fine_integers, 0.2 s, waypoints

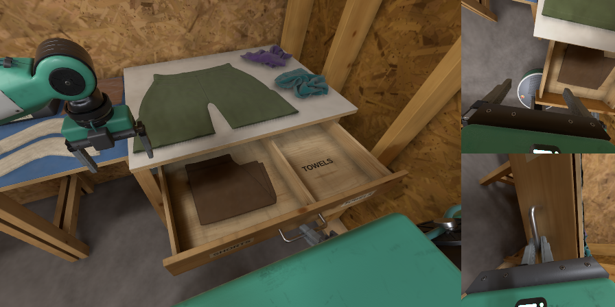R 268 -314 37, 90 14 -42, 42 1 91, 12. L 492 99 292, 0 0 -100, 0 -100 0, 110. Base. Head -20 49. Camera 130 -29 650, 62 -23 -75, -34 -94 0
26798,-31360,3711,14734,16243,10922,1173,49185,9887,29157,-31391,-9,49,11000,0,0,0,-3517,8490

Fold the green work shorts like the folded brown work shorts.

24830,-31327,4029,14741,16320,10858,48,49089,9917,29208,-31400,-10,48,11000,12,4,2,-3515,8490
